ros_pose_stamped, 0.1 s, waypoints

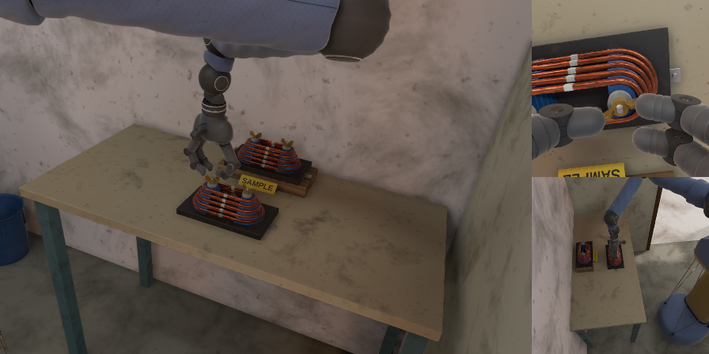R 548 -542 114, 1 0 -100, 50 87 1, 23, tips 0 -24 158, 15 21 160, -15 21 160. Base. Camera -435 -689 702, 86 0 -51, 5 -99 9
pose: {position: {x: 0.5479, y: -0.5425, z: 0.1139}, orientation: {x: 0.257, y: 0.967, z: 0.002, w: 0.002}}
gripper: {position: 0.0228}
thumb: {thumb_x: 0.0000, thumb_y: -0.0240, thumb_z: 0.1582}
index: {index_x: 0.0152, index_y: 0.0212, index_z: 0.1602}
middle: {middle_x: -0.0152, middle_y: 0.0214, middle_z: 0.1602}
base: {forward: 0.0000, left: 0.0000, turn_left: 0.000}

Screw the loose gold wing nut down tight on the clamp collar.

pose: {position: {x: 0.5481, y: -0.5428, z: 0.1141}, orientation: {x: 0.054, y: 0.999, z: -0.002, w: 0.005}}
gripper: {position: 0.0265}
thumb: {thumb_x: 0.0000, thumb_y: -0.0256, thumb_z: 0.1582}
index: {index_x: 0.0152, index_y: 0.0236, index_z: 0.1602}
middle: {middle_x: -0.0152, middle_y: 0.0236, middle_z: 0.1603}
base: {forward: 0.0001, left: -0.0001, turn_left: 0.000}
